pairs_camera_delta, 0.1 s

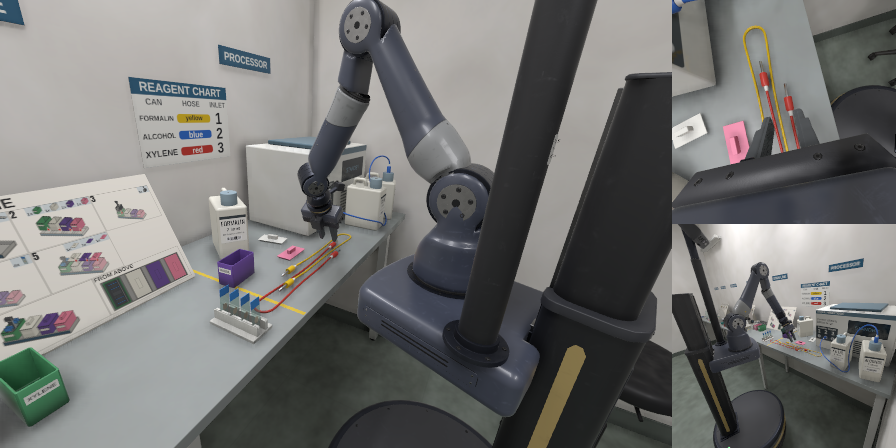R -23 35 923, 15 66 73, 90 20 -37, 32. Base. Camera 447, 5 -93 -35

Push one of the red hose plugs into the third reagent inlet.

position x=-2 y=+17 z=+1 rotation rx=+0.2 ry=+1.3 rz=+0.7 | base forward=+0 left=+0 turn_left=+0.0
